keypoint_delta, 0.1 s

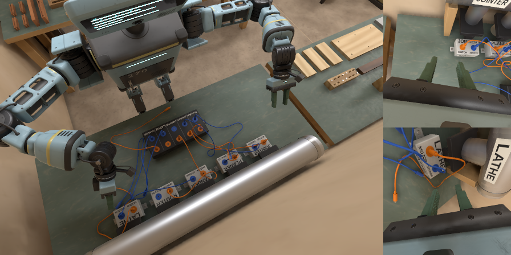R -291 766 17, -6 74 -67, 41 -60 -69, 37. L 408 736 429, 18 79 -59, -96 0 -28, 44. Base. Camera 935, 2 92 39, 100 -2 0

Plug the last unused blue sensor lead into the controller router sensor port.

R504511506457480486492502500 L500500500
